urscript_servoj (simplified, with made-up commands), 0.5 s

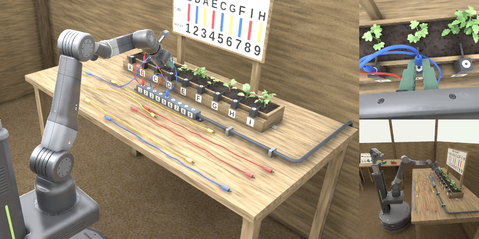R joints -17 32 63 -17 43 24, 755 100 129, 69 1 -72, 1 -100 0, 11. Torso joints 187. Base. Camera -504 -1163 866, 63 59 -50, 70 -71 4
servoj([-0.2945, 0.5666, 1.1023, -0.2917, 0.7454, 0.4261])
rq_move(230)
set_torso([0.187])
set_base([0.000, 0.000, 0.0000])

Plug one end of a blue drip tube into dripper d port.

rq_move(255)
set_base([0.000, 0.000, -0.0003])
